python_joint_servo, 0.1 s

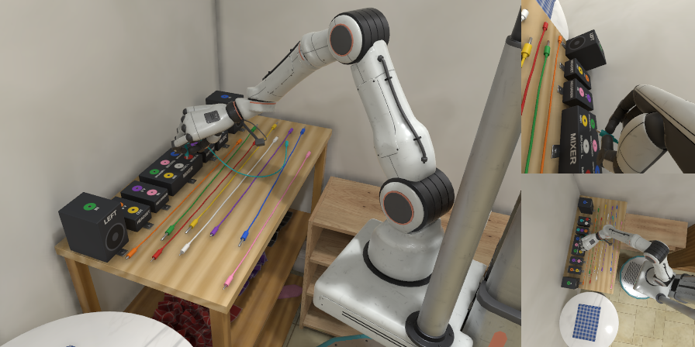R joints 16 30 103 -74 -59 31, 758 5 953, 63 7 -77, 27 91 31, 0, tips 25 53 154, 26 78 156, 9 64 89, -14 62 79, -31 59 72. Torso joints 503. Base. Camera -112 773 1620, 50 -67 -55, -80 -60 1
arm.servo_j([0.275, 0.521, 1.805, -1.286, -1.022, 0.549])
arm.gripper.move(0.000)
arm.move_thumb(0.025, 0.053, 0.154)
arm.move_index(0.026, 0.078, 0.156)
arm.move_middle(0.009, 0.064, 0.089)
arm.move_ring(-0.014, 0.062, 0.079)
arm.move_little(-0.031, 0.059, 0.072)
torso.move(0.503)
base.move(0.000, 0.000, 0.000)

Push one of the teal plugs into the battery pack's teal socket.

arm.servo_j([0.319, 0.630, 1.654, -1.273, -1.083, 0.382])
arm.move_thumb(0.029, 0.073, 0.143)
arm.move_index(0.030, 0.059, 0.145)
arm.move_ring(-0.015, 0.061, 0.079)
arm.move_little(-0.031, 0.060, 0.072)
